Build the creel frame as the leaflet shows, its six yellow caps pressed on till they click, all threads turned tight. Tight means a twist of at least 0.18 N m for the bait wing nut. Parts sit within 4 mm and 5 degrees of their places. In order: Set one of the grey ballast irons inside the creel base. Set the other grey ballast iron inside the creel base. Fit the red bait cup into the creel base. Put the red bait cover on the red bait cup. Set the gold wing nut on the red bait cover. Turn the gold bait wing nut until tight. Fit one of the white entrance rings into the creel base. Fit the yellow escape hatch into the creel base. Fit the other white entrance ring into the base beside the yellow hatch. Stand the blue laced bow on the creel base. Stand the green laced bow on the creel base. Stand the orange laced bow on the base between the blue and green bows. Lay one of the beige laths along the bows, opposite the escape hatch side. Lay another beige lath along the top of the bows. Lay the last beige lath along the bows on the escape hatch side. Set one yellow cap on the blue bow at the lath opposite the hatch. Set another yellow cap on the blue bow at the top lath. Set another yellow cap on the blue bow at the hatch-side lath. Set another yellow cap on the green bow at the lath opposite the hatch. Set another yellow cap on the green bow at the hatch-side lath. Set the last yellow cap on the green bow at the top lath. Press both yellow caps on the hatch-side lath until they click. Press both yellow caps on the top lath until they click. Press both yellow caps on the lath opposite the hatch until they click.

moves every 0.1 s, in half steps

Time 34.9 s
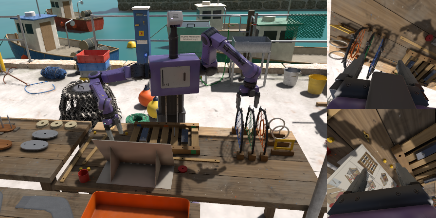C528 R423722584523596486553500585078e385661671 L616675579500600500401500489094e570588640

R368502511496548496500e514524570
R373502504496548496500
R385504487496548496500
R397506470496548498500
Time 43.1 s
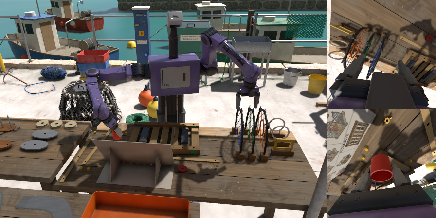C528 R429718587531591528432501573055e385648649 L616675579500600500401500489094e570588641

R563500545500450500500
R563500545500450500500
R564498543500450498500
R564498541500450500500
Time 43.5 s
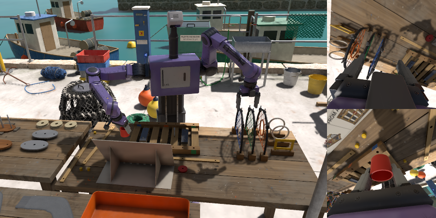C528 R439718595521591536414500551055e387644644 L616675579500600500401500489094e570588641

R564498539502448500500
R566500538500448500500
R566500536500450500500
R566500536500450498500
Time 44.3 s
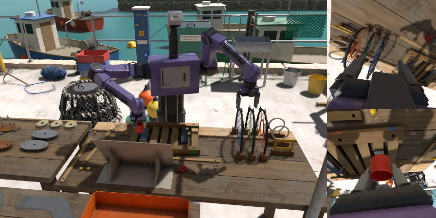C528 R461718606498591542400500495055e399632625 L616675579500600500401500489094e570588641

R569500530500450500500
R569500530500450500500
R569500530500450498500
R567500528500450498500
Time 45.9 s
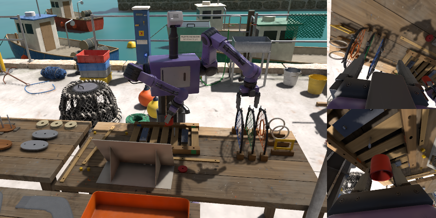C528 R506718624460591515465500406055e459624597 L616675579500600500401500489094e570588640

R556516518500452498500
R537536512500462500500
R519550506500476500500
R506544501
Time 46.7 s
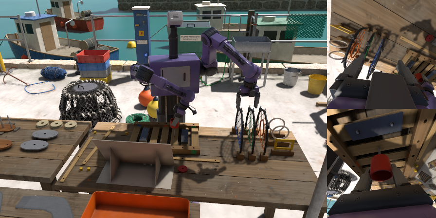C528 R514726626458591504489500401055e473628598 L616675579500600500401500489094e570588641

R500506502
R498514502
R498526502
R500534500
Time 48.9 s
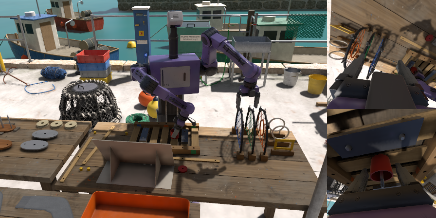C528 R514747627458591505489500401078e479643597 L616675579500600500401500489094e570588640

hold
R500496502
R500480502
R500462500
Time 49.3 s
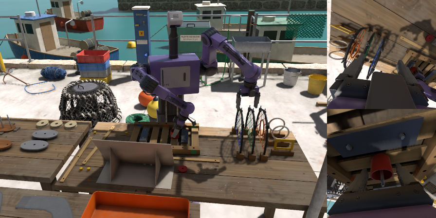C528 R514746627458591505489500401078e479643597 L616675579500600500401500489094e570588641

R500448500
R500442496
R503434476500506496500
R506430448499512490500
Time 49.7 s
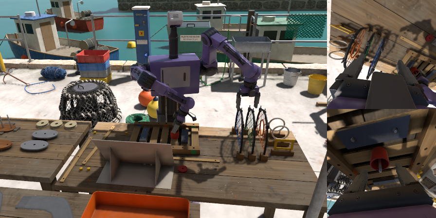C528 R514736625459591505488500401078e475636597 L616675579500600500401500489094e570588640

R512430415498520484500
R514438389496524481500
R514466371494526479500
R518496361494526479500
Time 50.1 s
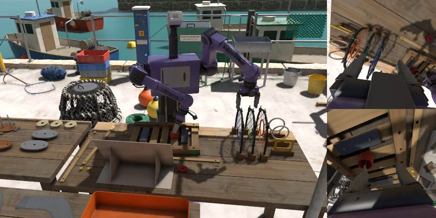C528 R516727607470595508475500403078e463630596 L616675579500600500401500489094e570588641

R518522357492526479500
R518536357492526479500
R516544357490526479500
R516546357490526479500
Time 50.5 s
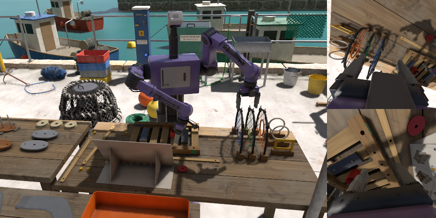C528 R520732584483598508461500408078e458636595 L616675579500600500401500489094e570588641

R516546355488526481500
R516544355488526481500
R518544357488526481500
R517546365488524483500
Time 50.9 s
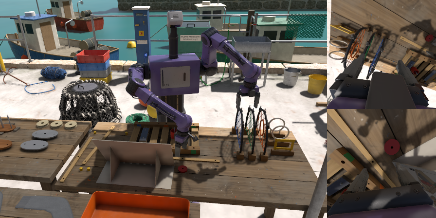C528 R522739560494600504448501415078e459645594 L616675579500600500401500489094e570588641

R514552395489518487500
R510554431491512491500
R506542466
R503524488
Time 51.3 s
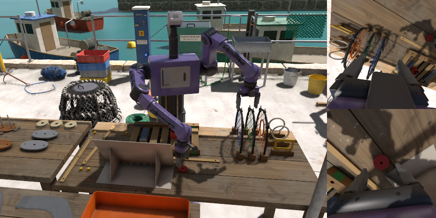C528 R524747549499600501442500419078e464655594 L616675579500600500401500489094e570588641

hold
hold
hold
hold
R502524500
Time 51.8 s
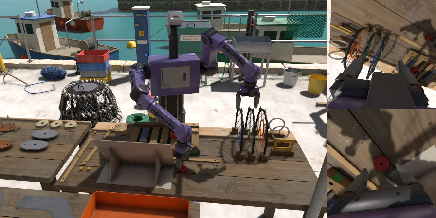C528 R524748549500600500442500419078e464655594 L616675579500600500401500489094e570588641

R502548500
R502566500
R500564498
R502544500
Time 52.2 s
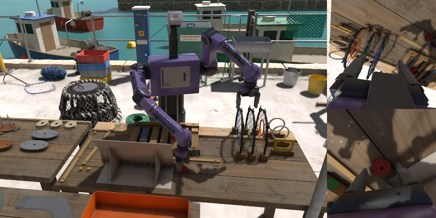C528 R524756548500600500442500419078e467661595 L616675579500600500401500489094e570588641

R500522500
hold
hold
R500500500
hold
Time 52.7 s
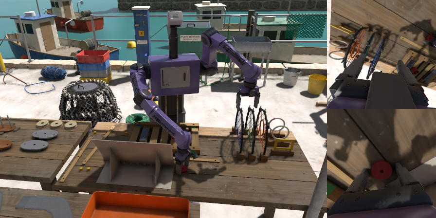C528 R524759548500600500442500419078e468663596 L616675579500600500401500489094e570588641

R500500500500500498460
R500500500500500498460
R500500500500500500460
R500500502500500500490
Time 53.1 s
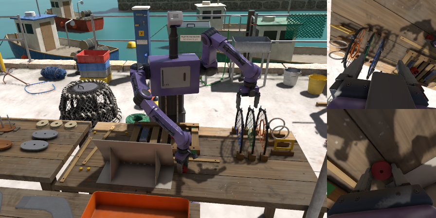C528 R524759548500600500442500419055e468664596 L616675579500600500401500489094e570588641

R500480504500502500490
R499446508500504500490
R497416528500512500500
R493406562500526500500e439410485
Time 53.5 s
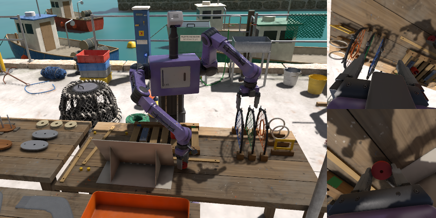C528 R524751551500600499439500421055e465658595 L616675579500600500401500489094e570588640

R489410595502540500500e433406490 Le502498500
R487416615502548500500
R486420623502552500500
R486422623502552500500
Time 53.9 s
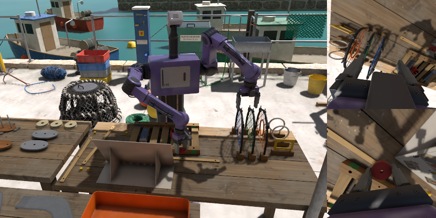C528 R522737568501600499420500440055e453643594 L616675579500600500401500489094e570587640

R486430625502552500500
R486440627502550502500
R485454631504550502500
R487466635502550502500
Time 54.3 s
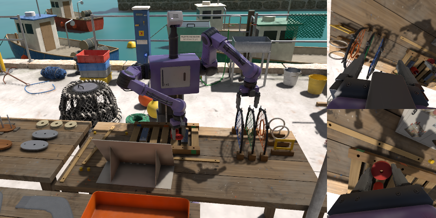C528 R520727589500600499407500464055e446635595 L616675579500600500401500489094e570587641

R487480637502552500500
R486492641502552500500
R484502641502552500500
R484508641502550500500
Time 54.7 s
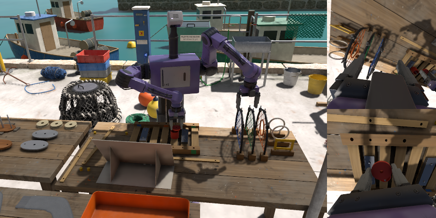C528 R517726612500600500400500493055e444633596 L616675579500600500401500489094e570587641

R488520621502542500500
R492534588502530500500
R496538552502518500500
R497528524
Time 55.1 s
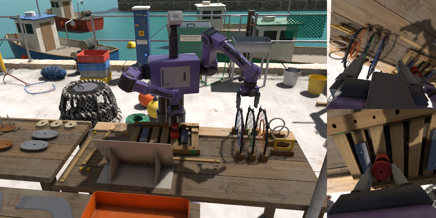C528 R516731626500600500400500510055e448638595 L616675579500600500401500489094e570587641

hold
hold
hold
R500500500
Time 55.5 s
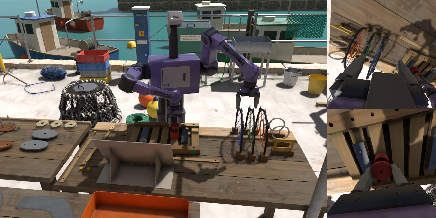C528 R516732627500600501401500511055e448639594 L616675579500600500401500489094e570587641

hold
R498502498498500500500
R498504498
R498510498
R498516498
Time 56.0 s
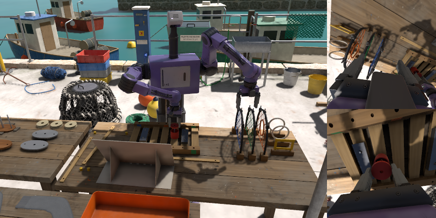C528 R516732626500600500401500511055e448639594 L616675579500600500401500489094e570587641

R498524500
R500530500
R500534500
R500534500
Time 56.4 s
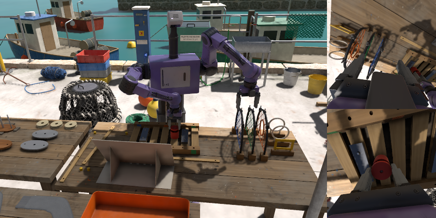C528 R516737626500600500401500511055e449642594 L616675579500600500401500489094e570587641

R500526500
R500520500
hold
hold
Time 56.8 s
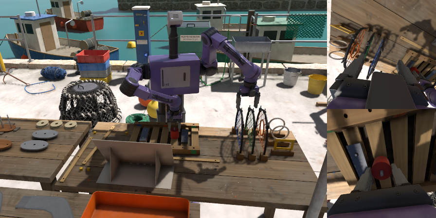C528 R516741626500600500401500511055e450644594 L616675579500600500401500489094e570587641

hold
R500502500500500500517
hold
hold
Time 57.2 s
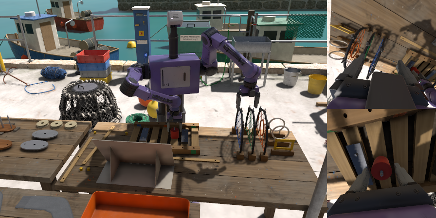C528 R516741626500600500401500511072e450644594 L616675579500600500401500489094e570587641

hold
R500480500
R498448498
R493440473500490500500
R483464434500476500500
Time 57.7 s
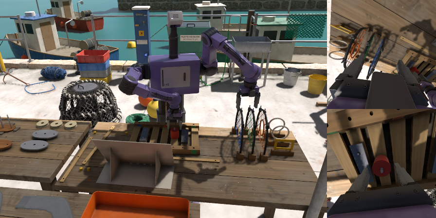C528 R515735625500600500400500510072e448640594 L616675579500600500401500489094e570587641

R471500400500464500500
R454522386500456500500
R431526396500454500500
R407518413500452500500
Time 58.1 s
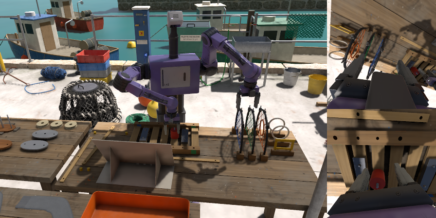C528 R509736609500600500401500487072e439637596 L616675579500600500401500489094e570587641

R387510433500454502500
R375502446498454502500
R370500455498454502500
R368500457500454500500
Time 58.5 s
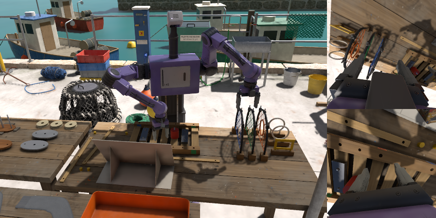C528 R490737598500600500407500462072e422633603 L616675579500600500401500489094e570587641

R366500459500454500500
R366500459500454500500
R365502463500454502500
R365502465500454502500
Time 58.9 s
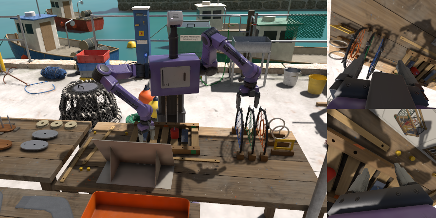C528 R468737591501600500420500439072e406630616 L616675579500600500401500489094e570587641

R363504468500454502500
R362504472500454502500e441502580
R360506478500454502500
R359508482500454502500
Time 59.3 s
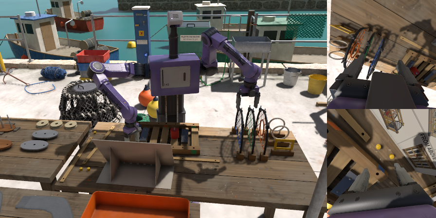C528 R446738586501600499439500421072e395631630 L616675579500600500401500489094e570587641

R359510484500454502500
R360512488500454502500
R360512488500454502500
R364512489500456502500e490490533
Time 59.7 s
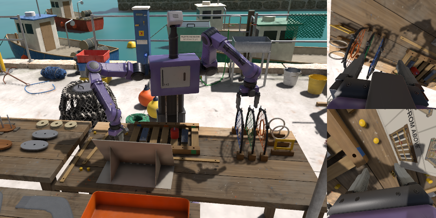C528 R423740584501600499461500408072e389634642 L616675579500600500401500489094e570587640

R383520489500462504500e501484506
R414532492500474504500e505496489
R452536497
R478526500502494502500
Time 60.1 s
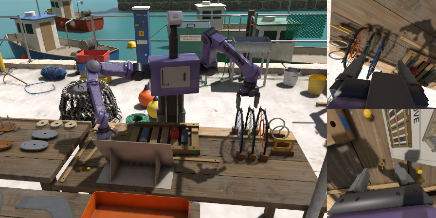C528 R407745583500600499478499402072e389633643 L616675579500600500401500489094e570587641

R492512499
hold
hold
hold
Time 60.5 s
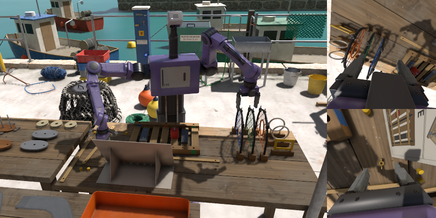C528 R406746583500600500479500402072e389634642 L616675579500600500401500489094e570587641

R502512498500512500469
R502526498500522500500
R502544500500526500500
R500554500498520500500
